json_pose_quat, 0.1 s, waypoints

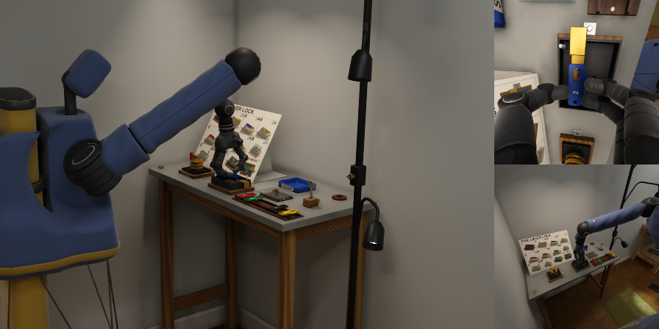R 687 81 913, 11 -1 -99, -98 -19 -11, 20, tips 0 -22 159, 15 21 161, -15 19 160. Base. Camera -473 -2390 1658, 43 87 -25, 90 -44 1
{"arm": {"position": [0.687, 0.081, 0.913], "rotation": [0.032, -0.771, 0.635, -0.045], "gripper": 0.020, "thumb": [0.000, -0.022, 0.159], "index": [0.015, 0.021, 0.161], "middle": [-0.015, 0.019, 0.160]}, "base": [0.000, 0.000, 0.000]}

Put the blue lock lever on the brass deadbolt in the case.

{"arm": {"position": [0.688, 0.081, 0.907], "rotation": [0.034, -0.773, 0.632, -0.045], "gripper": 0.005, "thumb": [0.000, -0.017, 0.157], "index": [0.015, 0.016, 0.158], "middle": [-0.015, 0.016, 0.158]}, "base": [0.000, 0.000, -0.001]}
